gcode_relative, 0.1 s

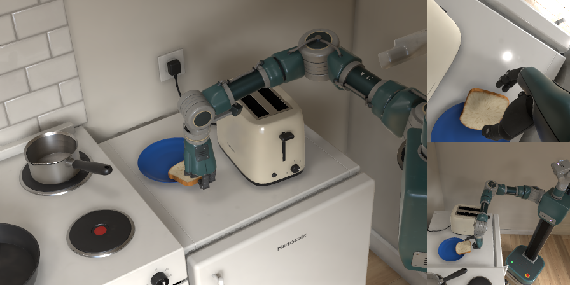R 604 -279 928, 40 -58 -71, -40 58 -71, 72, tips 15 3 125, 24 91 125, 6 90 125, -10 40 66, -22 39 60. Camera 163 1082 2050, 23 -77 -59, -97 -24 -6

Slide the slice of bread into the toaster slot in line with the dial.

G91 G1 X-0.5 Y0.5 Z-6.5 A0.0 B0.0 C0.0 S55.3
M100 (thumb) 0.0 4.6 0.0
M100 (index) 0.0 -5.3 0.0
M100 (middle) 0.0 -4.8 0.0
